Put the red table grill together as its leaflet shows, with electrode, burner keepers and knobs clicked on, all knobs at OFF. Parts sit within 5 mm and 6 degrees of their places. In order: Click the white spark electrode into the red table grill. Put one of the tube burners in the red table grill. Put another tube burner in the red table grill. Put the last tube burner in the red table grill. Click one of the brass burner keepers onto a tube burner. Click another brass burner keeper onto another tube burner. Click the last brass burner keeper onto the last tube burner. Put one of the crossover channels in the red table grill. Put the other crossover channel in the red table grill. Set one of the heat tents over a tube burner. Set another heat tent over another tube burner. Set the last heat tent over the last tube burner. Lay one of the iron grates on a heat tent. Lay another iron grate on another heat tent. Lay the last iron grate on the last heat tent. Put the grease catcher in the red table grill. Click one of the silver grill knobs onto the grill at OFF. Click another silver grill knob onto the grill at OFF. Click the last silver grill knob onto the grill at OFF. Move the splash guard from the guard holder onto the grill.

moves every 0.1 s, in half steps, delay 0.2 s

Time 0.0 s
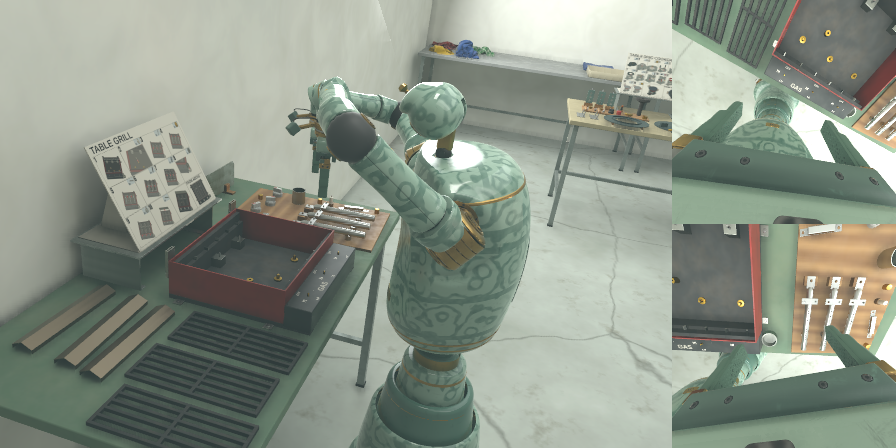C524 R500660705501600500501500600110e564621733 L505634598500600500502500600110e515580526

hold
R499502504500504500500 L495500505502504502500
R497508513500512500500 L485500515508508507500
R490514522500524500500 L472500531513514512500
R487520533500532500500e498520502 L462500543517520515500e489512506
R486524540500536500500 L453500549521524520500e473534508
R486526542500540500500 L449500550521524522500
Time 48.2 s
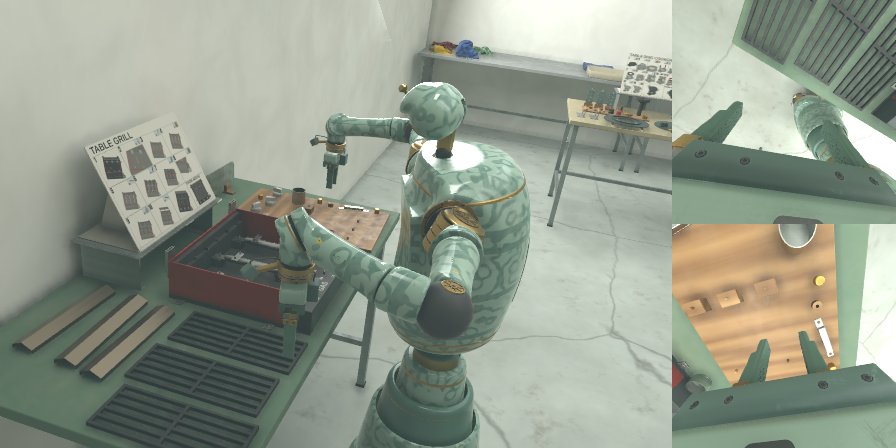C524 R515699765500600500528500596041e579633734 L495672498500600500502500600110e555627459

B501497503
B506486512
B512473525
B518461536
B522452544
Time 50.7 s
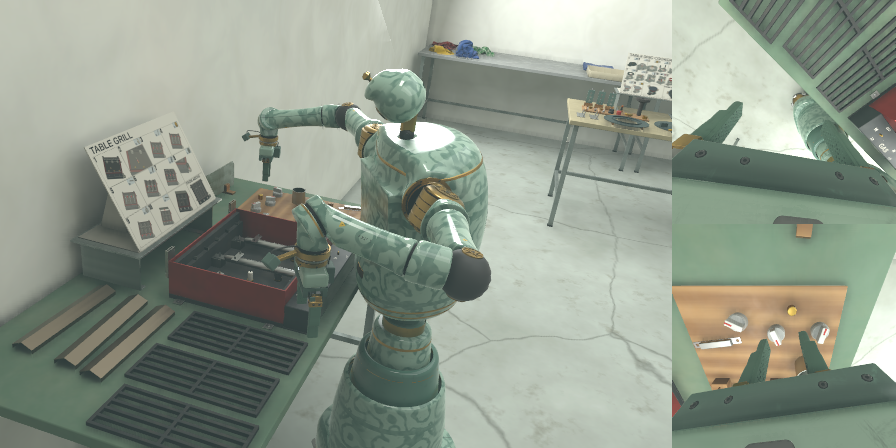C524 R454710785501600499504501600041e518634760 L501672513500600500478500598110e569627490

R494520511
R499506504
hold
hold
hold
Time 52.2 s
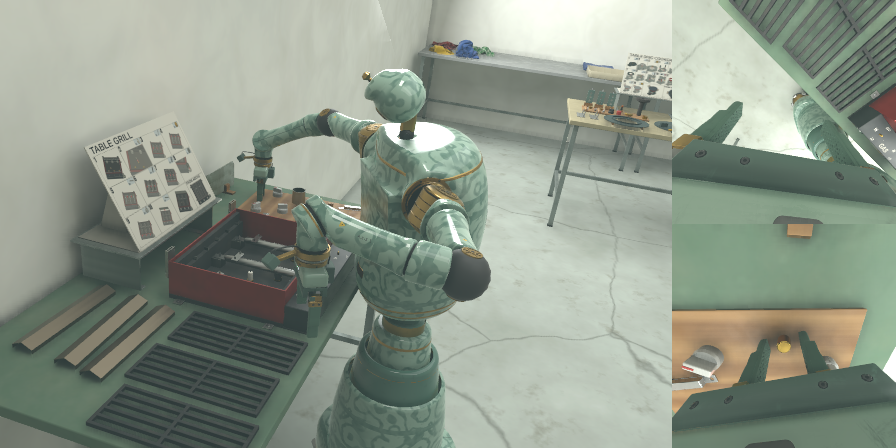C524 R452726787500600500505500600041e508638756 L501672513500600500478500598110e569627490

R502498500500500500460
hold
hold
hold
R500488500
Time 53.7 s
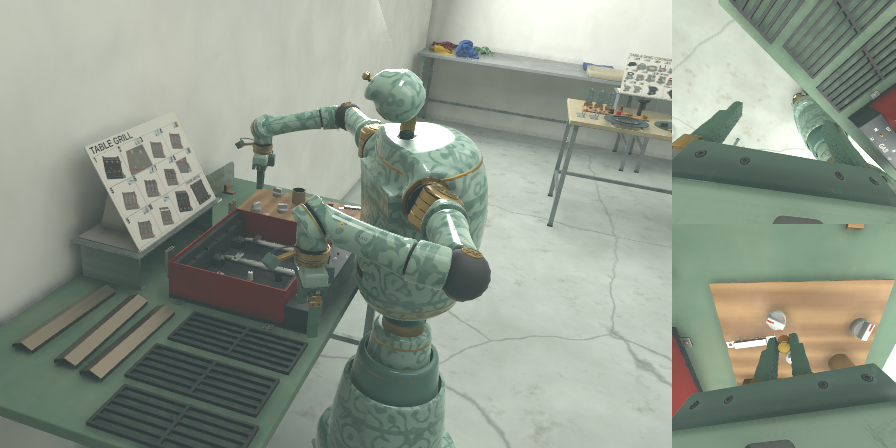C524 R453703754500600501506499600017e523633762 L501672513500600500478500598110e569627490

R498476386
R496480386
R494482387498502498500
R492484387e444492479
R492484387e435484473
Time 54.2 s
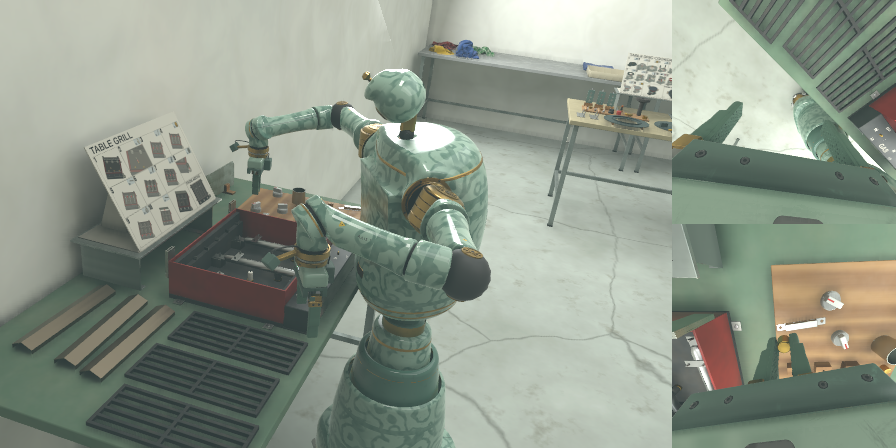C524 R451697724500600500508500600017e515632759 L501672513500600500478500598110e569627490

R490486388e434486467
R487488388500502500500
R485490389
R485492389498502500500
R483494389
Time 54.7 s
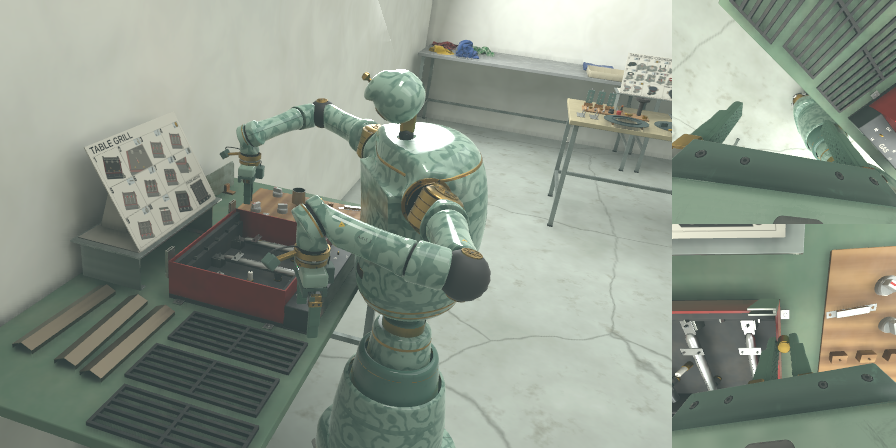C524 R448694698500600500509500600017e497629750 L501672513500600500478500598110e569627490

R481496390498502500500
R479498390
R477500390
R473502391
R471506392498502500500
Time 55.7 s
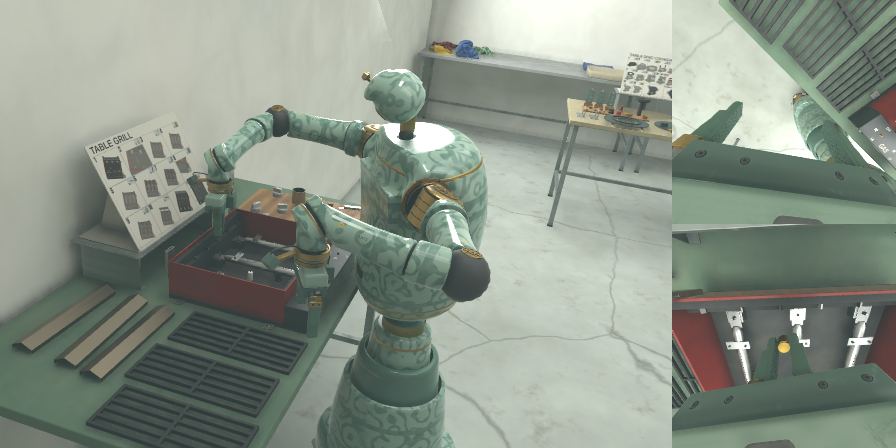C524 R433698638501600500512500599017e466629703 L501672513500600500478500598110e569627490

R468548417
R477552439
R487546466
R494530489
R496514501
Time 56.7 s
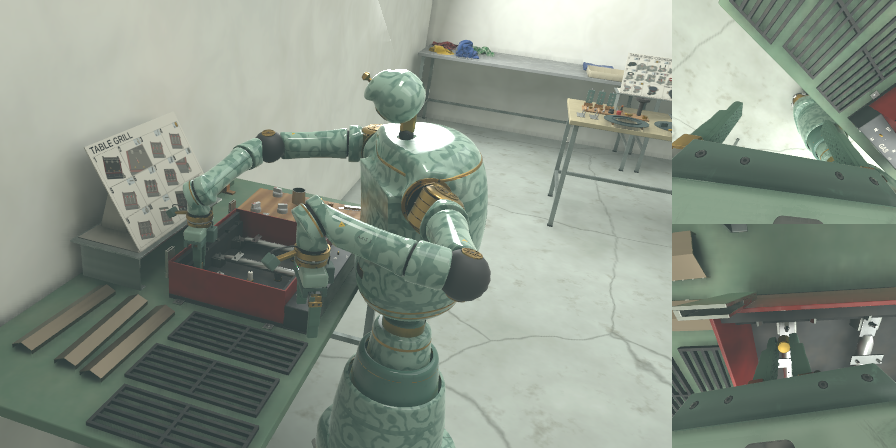C524 R427711621500600500513500599017e464639681 L501672513500600500478500598110e569627490

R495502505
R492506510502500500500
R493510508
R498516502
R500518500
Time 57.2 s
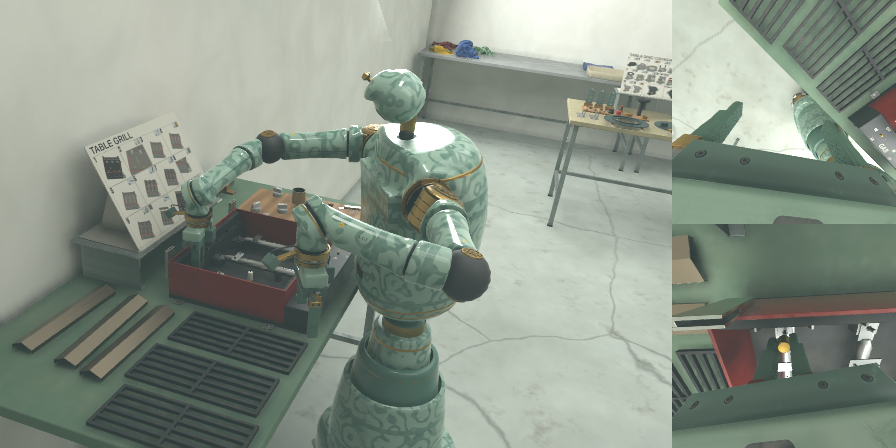C524 R425712623501600500513500599017e465640680 L501672513500600500478500598110e569627490

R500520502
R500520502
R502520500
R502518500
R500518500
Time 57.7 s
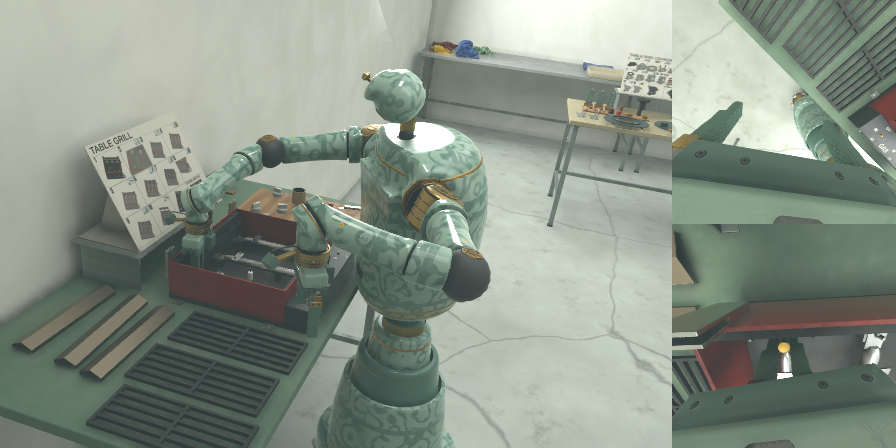C524 R425717623501600500513500599017e465643679 L501672513500600500478500598110e569627490

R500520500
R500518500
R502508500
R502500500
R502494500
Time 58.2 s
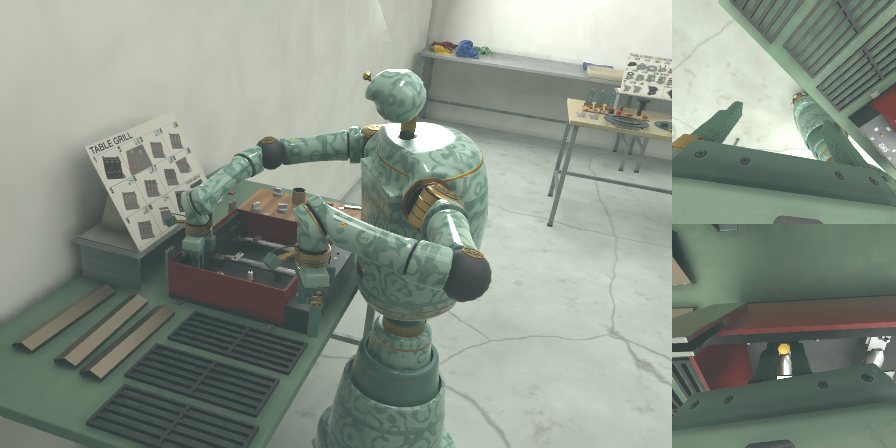C524 R425718623500600500513500599016e465643679 L501672513500600500478500598110e569627490

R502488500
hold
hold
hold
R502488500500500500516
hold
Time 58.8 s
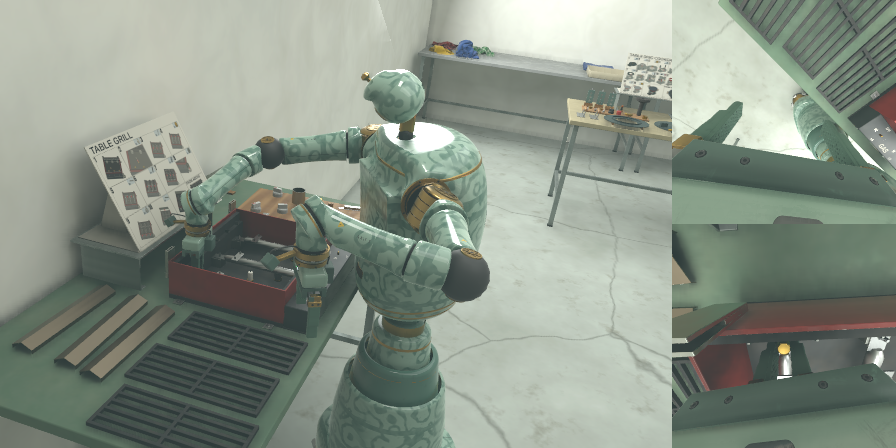C524 R425718623501600500513499599016e465643680 L501672513500600500478500598110e569627490

hold
hold
R500492502e498488498
R500474502
R507452513
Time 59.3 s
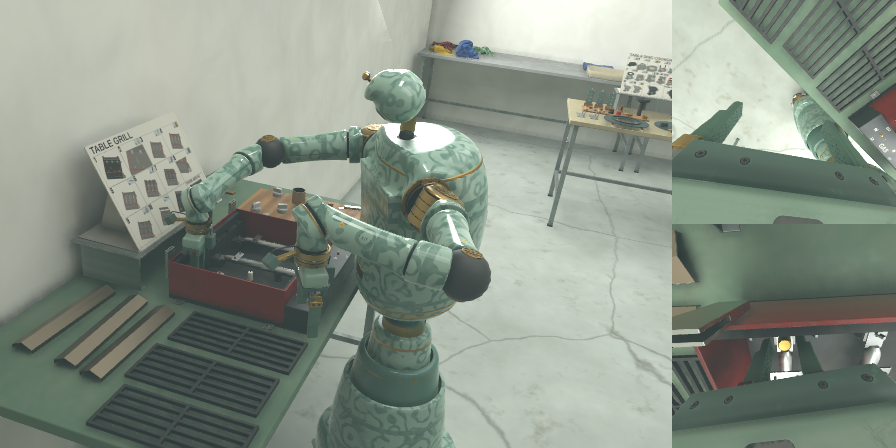C524 R425715623501600500513499599032e465642680 L501672513500600500478500598110e569627490

R515436534500498500500
R525434558500494500500
R532442581500492500500
R537452598500492498508
R539462606502492498500
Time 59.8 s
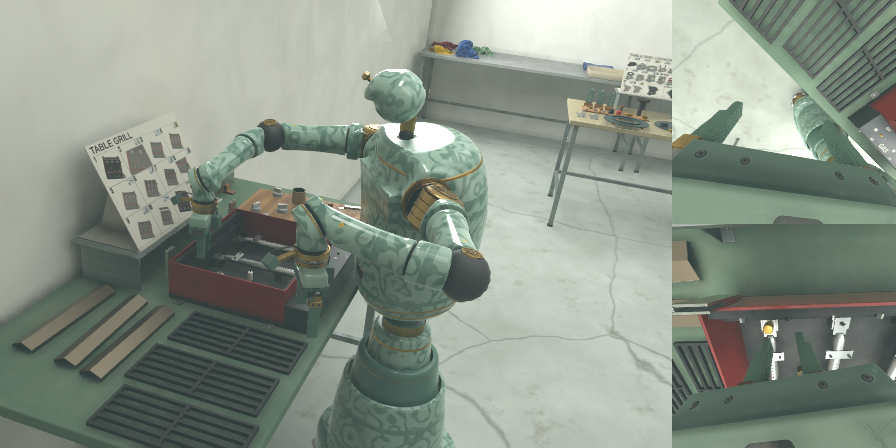C524 R431700636499600500509500600032e465631695 L501672513500600500478500598110e569627490

R535470609502492498500
R533474609502490498500
R530478612502490498500
R526482615502490498500
R523486616502492498500
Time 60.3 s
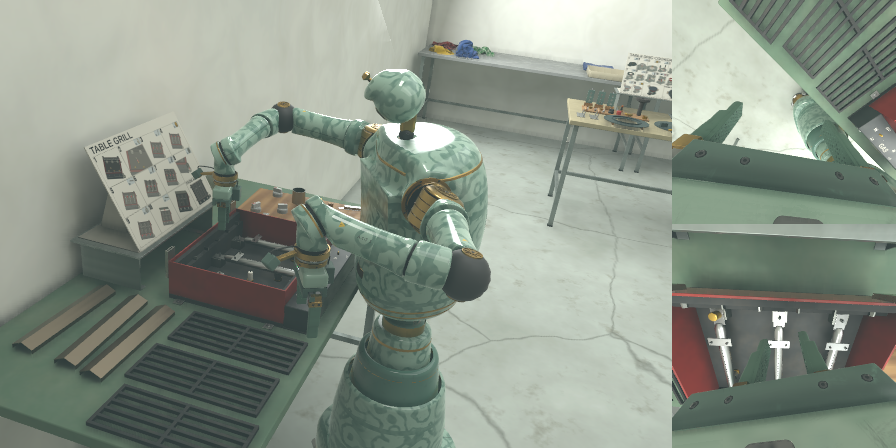C524 R440692664500600500501500600040e474627723 L501672513500600500478500598110e569627490

R521488616500492500500
R517490617500492500500
R513492618502490498500
R509494619502490498500
R505498620502490500500
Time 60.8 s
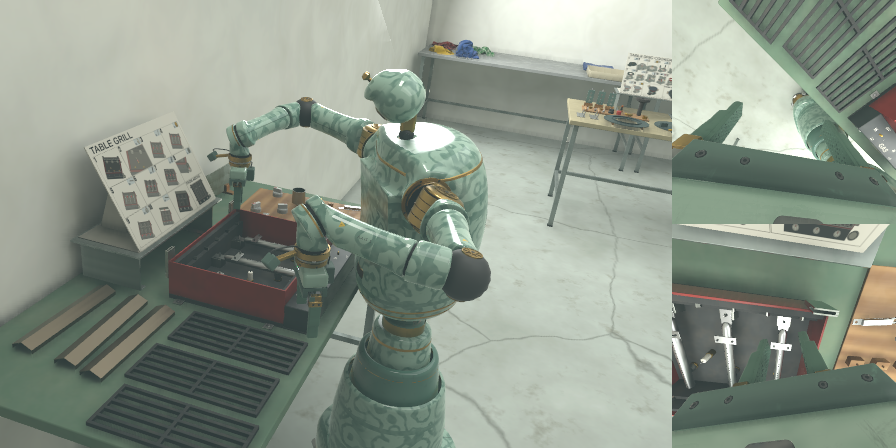C524 R444690691500600499493501600040e491628745 L501672513500600500478500598110e569627490

R501500620502492500500
R499502619502492500500
R496508617502492500500
R492512616500490500500
R487518611500492500500
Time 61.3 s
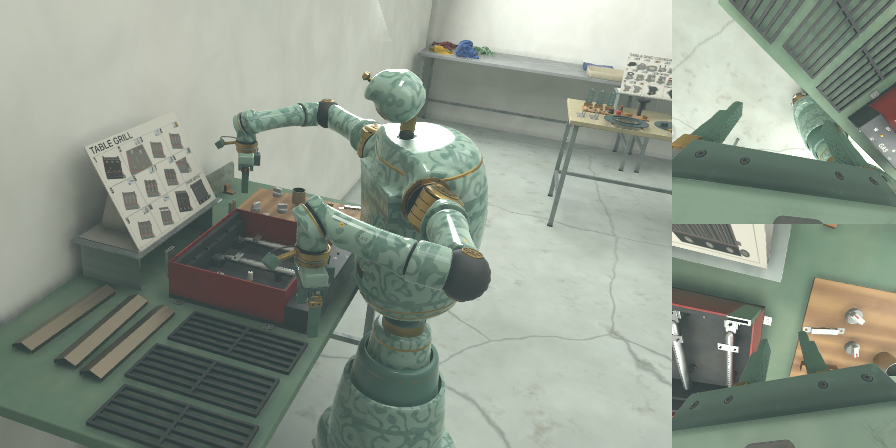C524 R444691725500600500484500599040e507631756 L501672513500600500478500598110e569627490

R486528605502492502500
R487534583502494502500
R492536551
R497526523502498502500
R499512506
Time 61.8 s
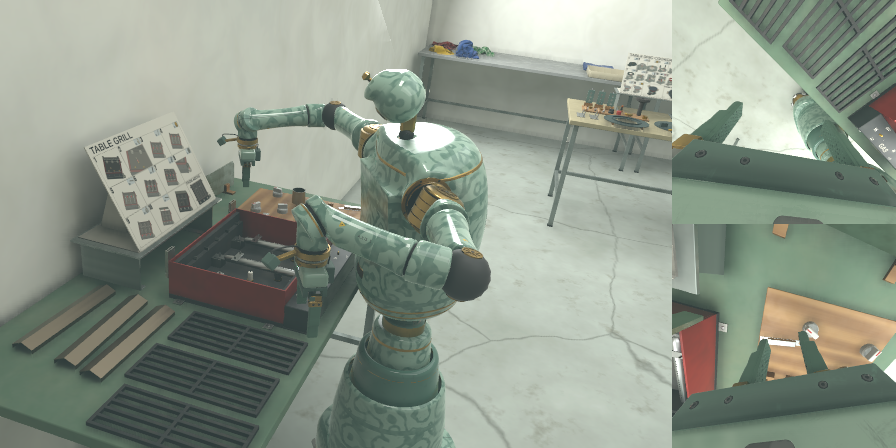C524 R442698746501600499479501598040e512632758 L501672513500600500478500598110e569627490

R500502500500500500500
R500500500
hold
hold
B500501497
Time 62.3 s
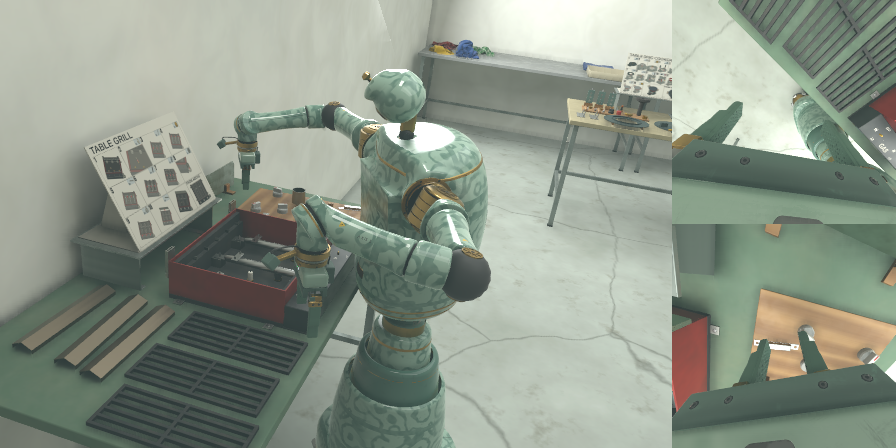C524 R441699747500600500478500598040e511633758 L501672513500600500478500598110e569627490

B501503487
B503506473
B504510458
B505513446
B506515436
B507517429
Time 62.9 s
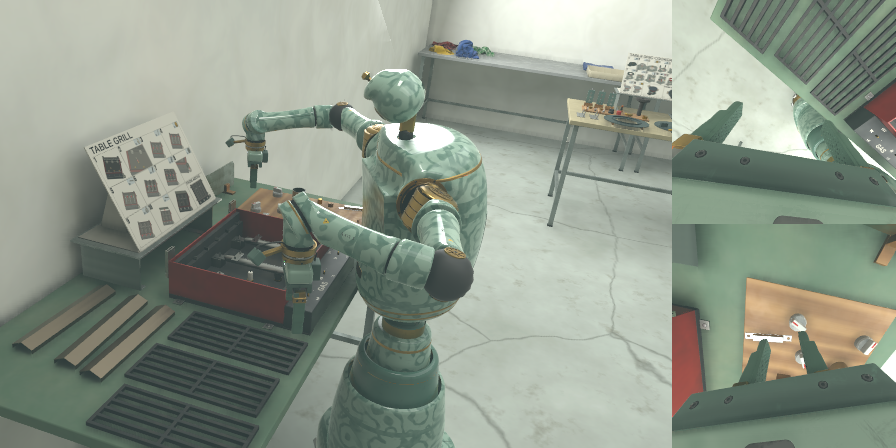C524 R455699757500600500490500599040e526633760 L488672518500600500490500599110e552627487

B507518425
B507518425
B507517428
B507516434
B506514442
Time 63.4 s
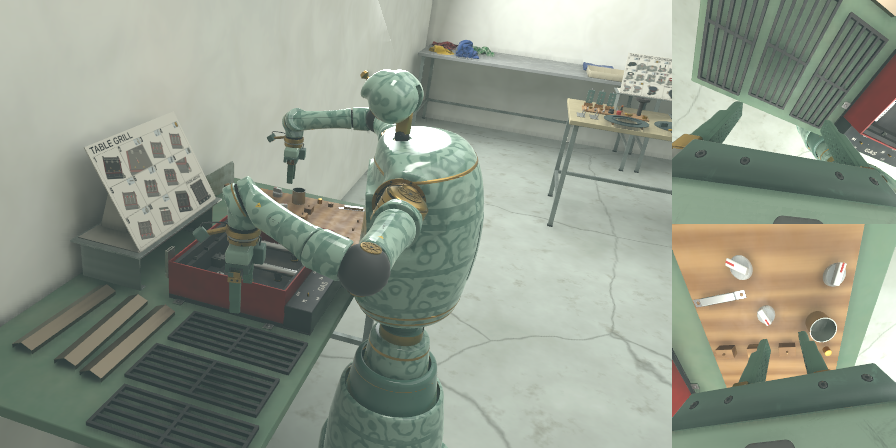C524 R490699774500600500516500599040e559633759 L459672535500600500516500599110e513627488

B504511453
B503508467
B501505482
hold
hold
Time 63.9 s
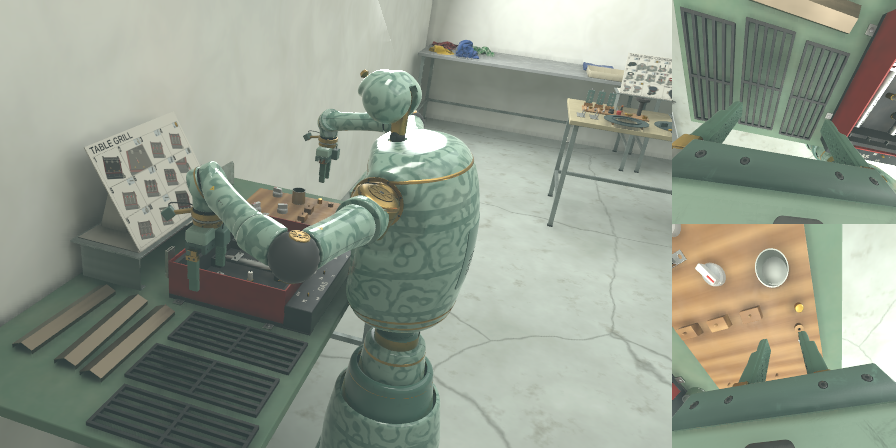C524 R511699779500600500531500595040e577633754 L445672548500600500531500595110e491627493

hold
hold
hold
hold
R496516511
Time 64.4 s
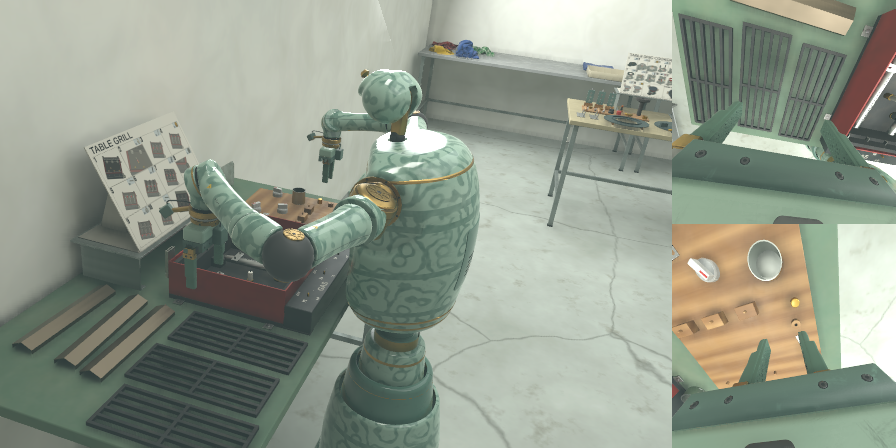C524 R511699779500600500531500595040e578633753 L444672548500600500531500595110e491627493

R489534523
R483556534500498500500
R482566539502496502500
R486558532
R492540520
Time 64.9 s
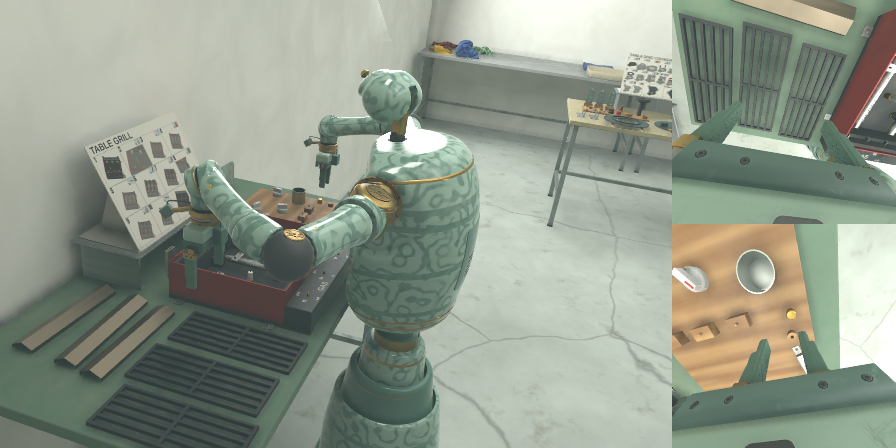C524 R508711786500600500529500596040e570635754 L444672548500600500531500595110e491627493

R496518509
hold
R500500500
hold
R500502500
R500512500
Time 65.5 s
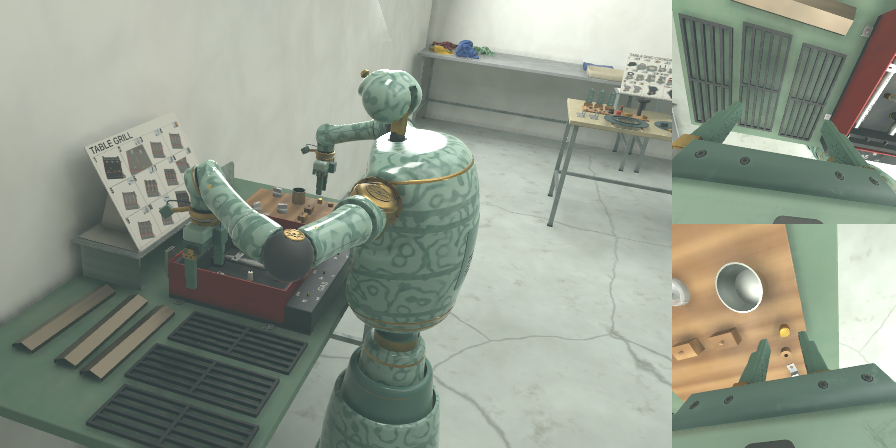C524 R507715788500600500529500596040e566637754 L445672548500600500531500595110e491627493

R500524500
R500536500
R500540502
R500534502
R500524500500500500500
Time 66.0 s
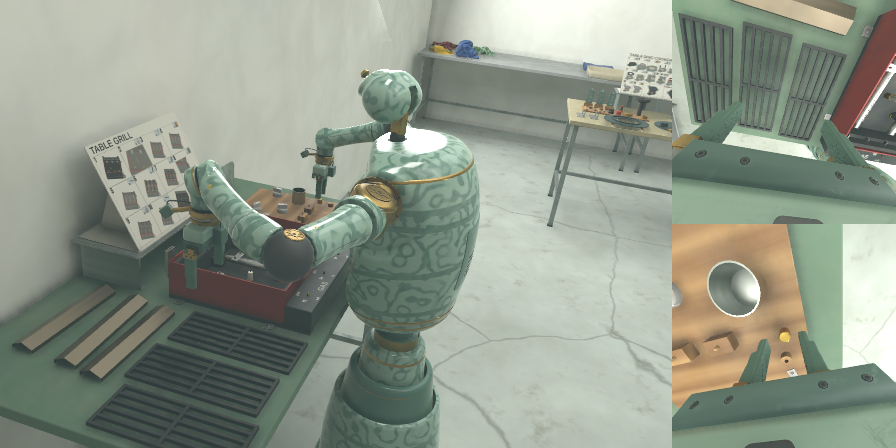C524 R507721788500600500529500596040e564640754 L445672548500600500531500595110e491627493

hold
R502502500
hold
hold
hold
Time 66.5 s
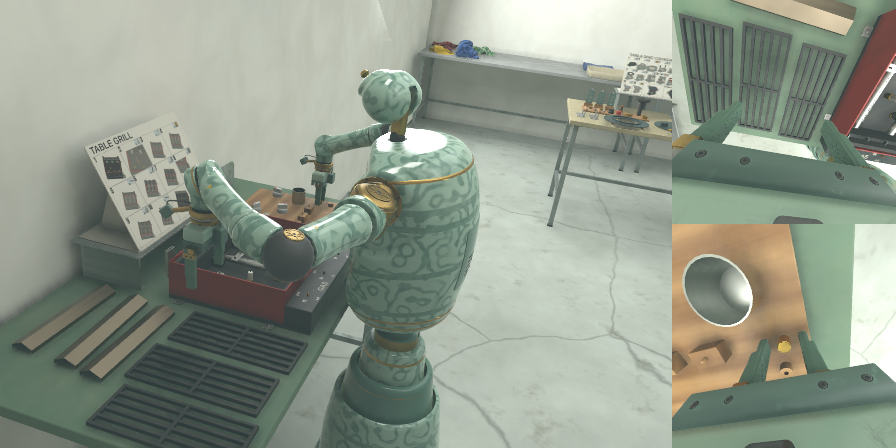C524 R507726788500600500529500596040e563641753 L445672548500600500531500595110e491627493

hold
R502500500
hold
hold
hold
R500498500500500500460
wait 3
R502488498
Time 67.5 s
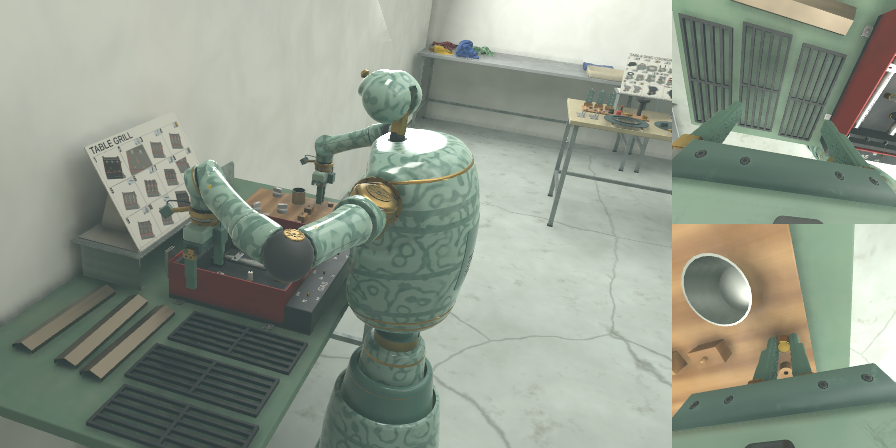C524 R507725788500600500529500596017e563641753 L445672548500600500531500595110e491627493

R499470496
R492452481
R478440454
R467438431
R460444417
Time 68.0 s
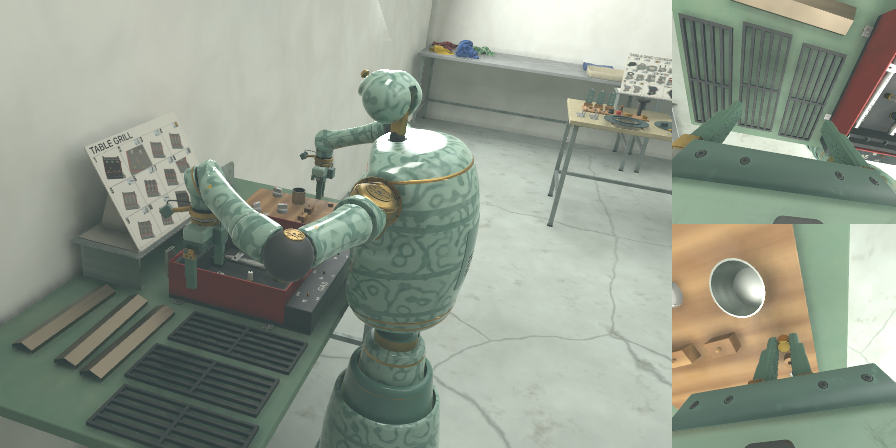C524 R505717784499600501530500596017e566638754 L445672548500600500531500595110e491627493

R457454411e488482501
R454462408
R453468404
R453472402
R453472404
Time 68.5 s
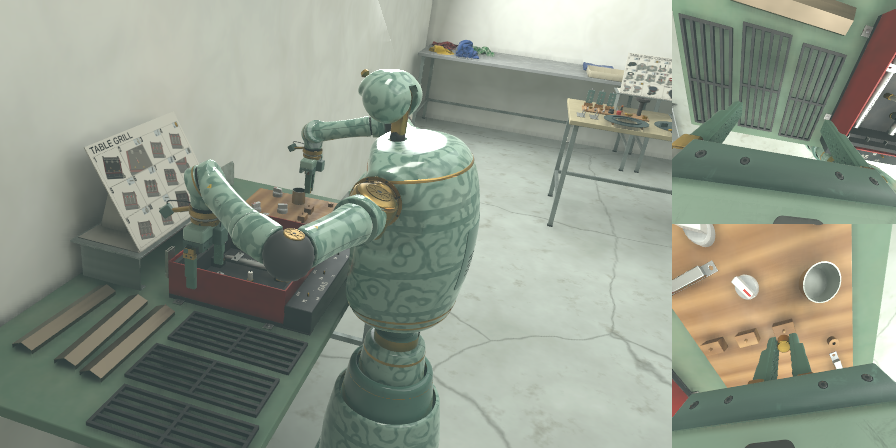C524 R493705761500600501530499596017e563634754 L445672548500600500531500595110e491627493

R455476403
R453478402
R453480402e436486487
R453482402
R453484404
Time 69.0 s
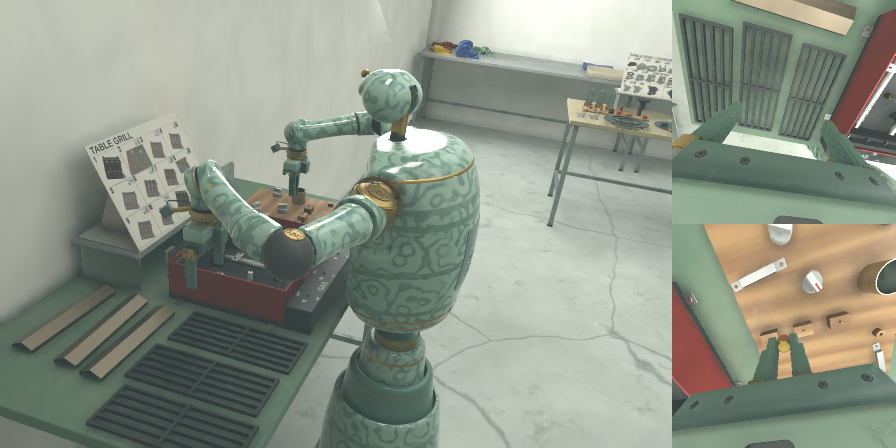C524 R479699733500600501530499596017e549632752 L445672548500600500531500595110e491627493

R453486402
R455486401
R453488402
R453492402
R453494402
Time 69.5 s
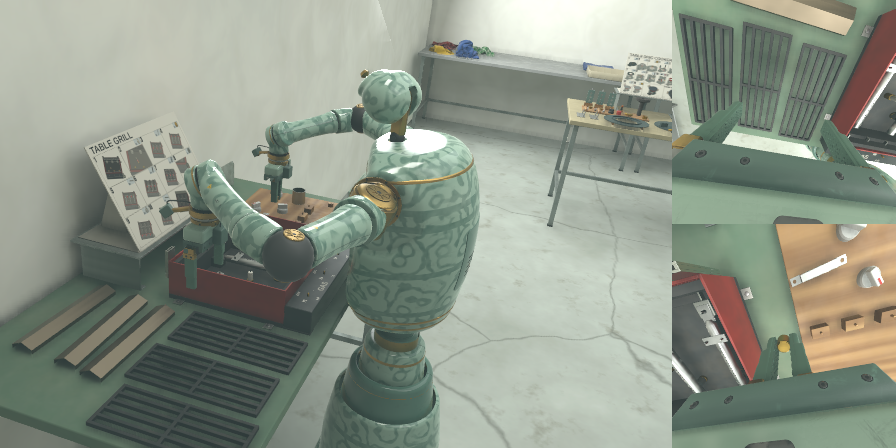C524 R466696708500600501530499596017e529629744 L444672548500600500531500595110e491627493

R453496402498500500500
R453498402
R453502402
R455506401
R455510401
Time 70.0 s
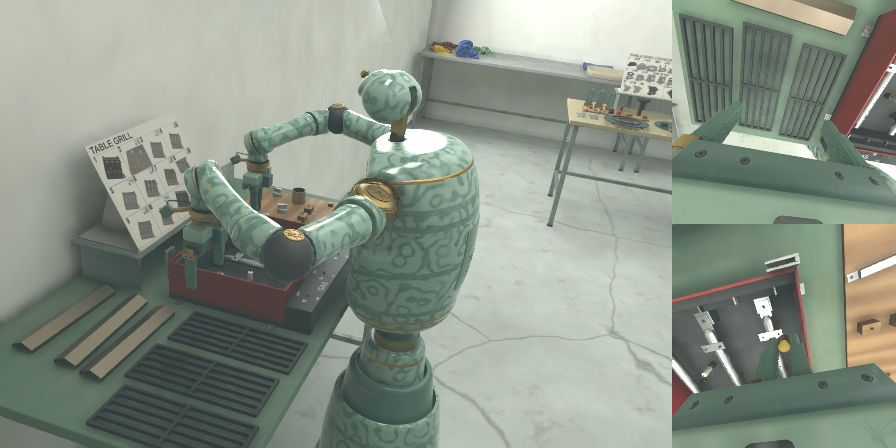C524 R454695684501600500530500595017e510628728 L444672548500600500531500595110e491627493

R453514404
R453522406
R457534411
R463548422
R474552444
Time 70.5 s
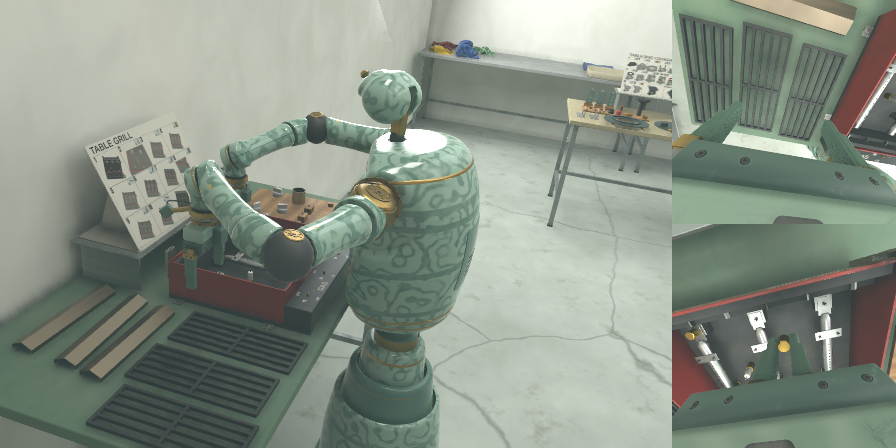C524 R441702657501600500530500596017e495632705 L444672548500600500531500595110e491627493

R486546472
R494530491
hold
R500502502
hold
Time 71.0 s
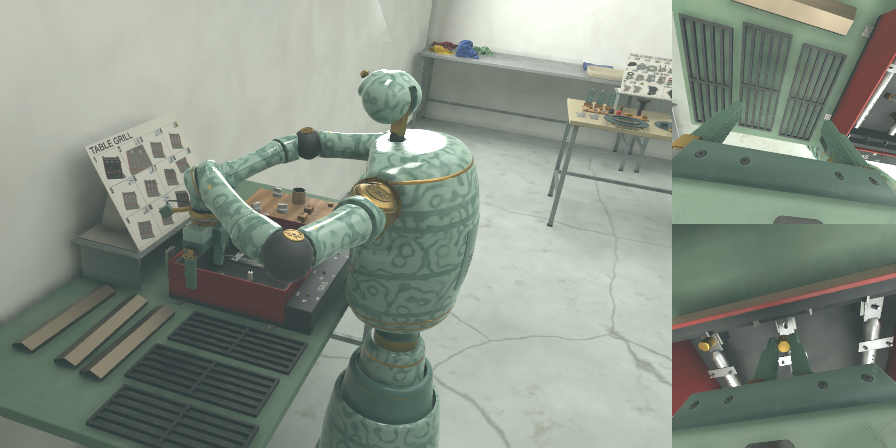C524 R438710651500600500530500596017e492639696 L444672548500600500531500595110e491627493

hold
hold
hold
R500500502
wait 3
R497500505
R493502508
R491502508500502500500
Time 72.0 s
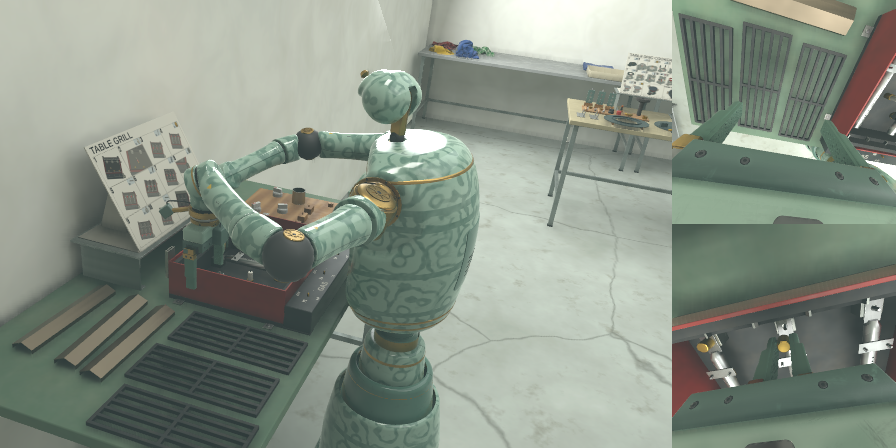C524 R437711652500600500529500596017e492639696 L444672548500600500531500595110e491627493

R493502508
R497508505
R500514502
R500518500
R500520500
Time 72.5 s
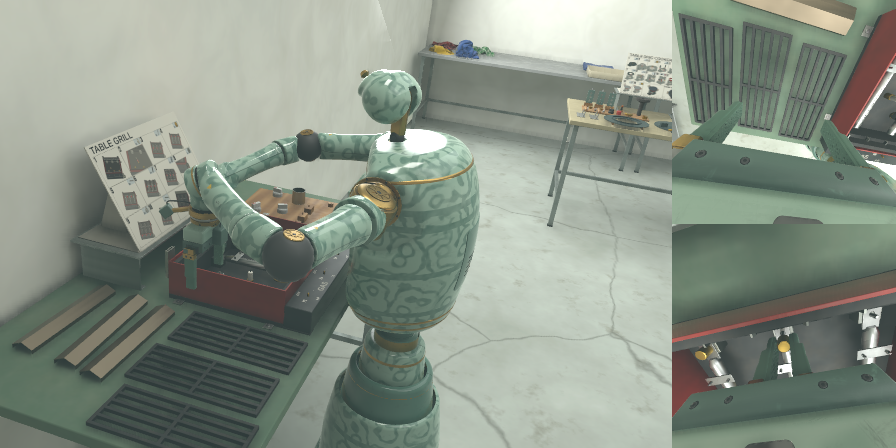C524 R436713654500600500530500595017e492641695 L444672548500600500531500595110e491627493

R502522500
R502520500
R502518500
R502518500
R502518502
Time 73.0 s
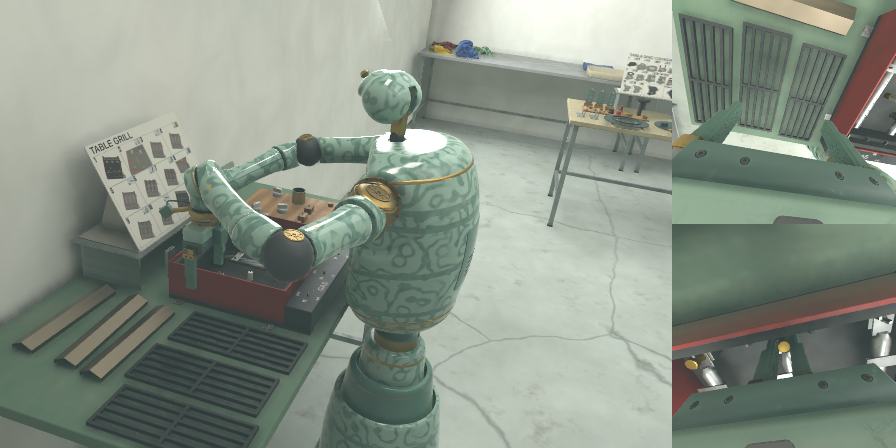C524 R436717653499600500530500595017e492644694 L445672548500600500531500595110e491627493

hold
R502508502
R502500502
R502494502
R502488502
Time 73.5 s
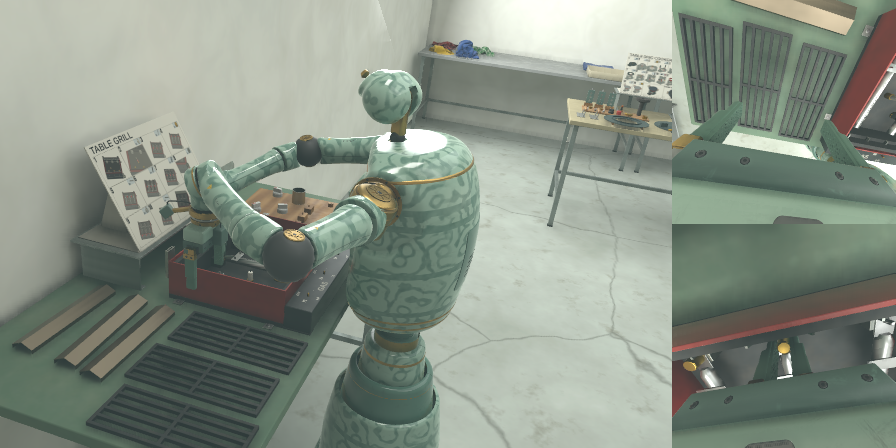C524 R436718653500600500530500595017e492644694 L444672548500600500531500595110e491627493

hold
hold
hold
R502488500500500500516
hold
hold
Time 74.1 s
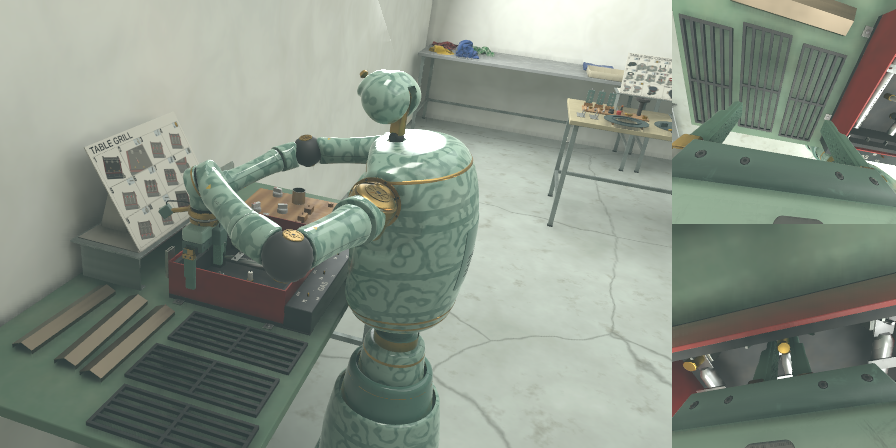C524 R436717653500600500530500595033e492644694 L444672548500600500531500595110e491627493

hold
R500490502
R502470502
R510450510
R526436525e508450545
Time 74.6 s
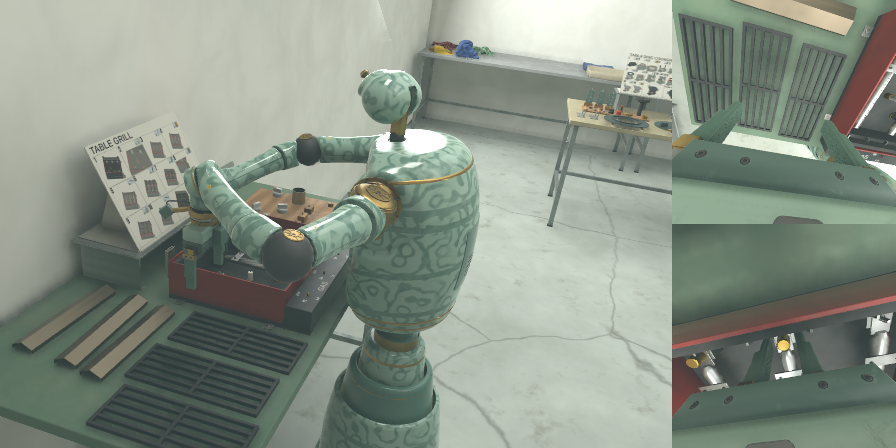C524 R436715654500600500530500595032e492642695 L444672548500600500531500595110e491627493

R544436546
R565446564
R575462576
R581472581
R581478583502500498508
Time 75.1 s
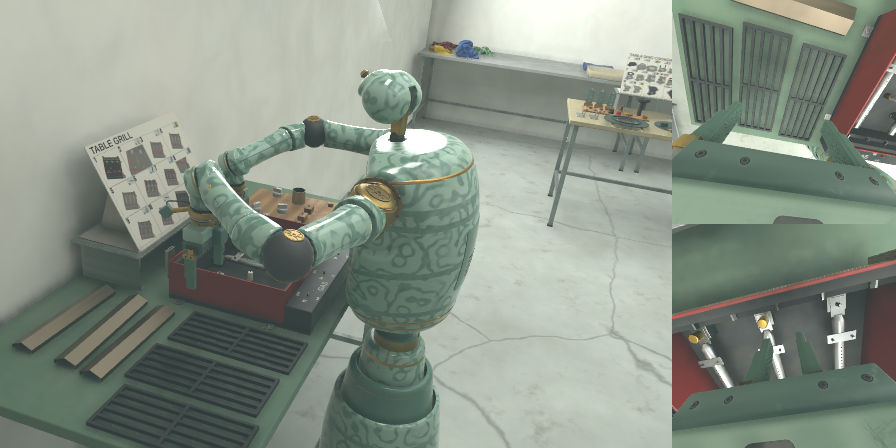C524 R449700666499600500530500595032e500630715 L444672548500600500531500595110e491627493

R583484585
R583490585
R583492585
R583494585
R583498585
